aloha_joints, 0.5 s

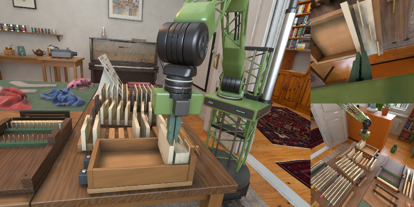R joints -16 45 83 0 52 -42, 938 246 115, 0 0 -100, -85 53 0, 2. Torso joints 577. Base. Camera 1241 492 346, -65 -69 -31, -74 67 7
[-0.273, 0.792, 1.452, 0.000, 0.899, -0.741, 0.02, 0.577, 0.000, 0.000, 0.000]

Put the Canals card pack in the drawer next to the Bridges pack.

[-0.278, 0.807, 1.477, 0.000, 0.860, -0.735, 0.16, 0.577, 0.000, 0.000, 0.000]
